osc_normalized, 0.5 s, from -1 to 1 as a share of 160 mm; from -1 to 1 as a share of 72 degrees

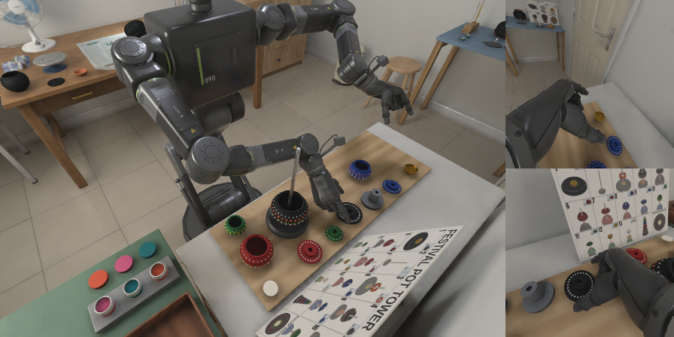R 531 129 840, 41 49 -77, 77 -64 0, 64, tips 15 -7 124, 15 101 125, 6 44 74, -10 40 66, -21 39 59. L 458 438 996, 73 -13 -67, -18 -98 0, 64, tips 15 7 124, 15 -100 125, 6 -44 74, -10 -40 66, -21 -39 60. Base. Camera 741 -383 1515, -55 41 -73, 61 79 -1

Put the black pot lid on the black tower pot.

[0.080, 0.092, -0.203, 0.000, 0.000, 0.000, -0.38, 0.000, -0.007, -0.003, 0.000, 0.009, -0.001, 0.000, 0.000, 0.000, 0.000, 0.000, 0.000, 0.000, 0.000, 0.000, -0.001, 0.002, -0.001, 0.000, 0.000, 0.000, -0.33, 0.000, 0.000, 0.000, 0.000, 0.000, 0.000, 0.000, 0.000, 0.000, 0.000, 0.000, 0.000, 0.000, 0.000, 0.000, 0.000, 0.000, 0.000]
